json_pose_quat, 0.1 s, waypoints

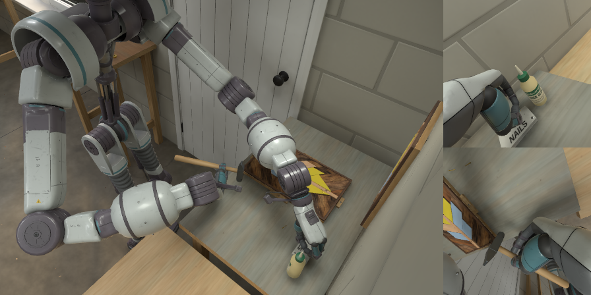R 484 -45 989, -24 96 -15, -2 -16 -99, 6, tips 21 44 153, 33 69 154, 8 71 153. L 848 -152 912, 13 -8 -99, -84 52 -16, 0, tips 24 -49 133, 28 -65 135, 9 -55 84. Base. Camera 804 -719 1897, -30 62 -73, 89 46 3
{"right": {"position": [0.484, -0.045, 0.989], "rotation": [0.644, -0.755, -0.072, 0.098], "gripper": 0.006, "thumb": [0.021, 0.044, 0.153], "index": [0.033, 0.069, 0.154], "middle": [0.008, 0.071, 0.153]}, "left": {"position": [0.848, -0.152, 0.912], "rotation": [0.040, -0.486, 0.870, -0.067], "gripper": 0.000, "thumb": [0.024, -0.049, 0.133], "index": [0.028, -0.065, 0.135], "middle": [0.009, -0.055, 0.084]}, "base": [0.000, 0.000, 0.000]}

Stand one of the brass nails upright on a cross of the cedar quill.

{"right": {"rotation": [0.642, -0.757, -0.074, 0.098], "gripper": 0.000, "thumb": [0.026, 0.076, 0.140], "index": [0.029, 0.049, 0.144], "middle": [0.008, 0.059, 0.148]}, "left": {"position": [0.840, -0.140, 0.923], "thumb": [0.025, -0.051, 0.132], "index": [0.029, -0.063, 0.134], "middle": [0.009, -0.055, 0.083]}, "base": [-0.001, 0.000, 0.000]}
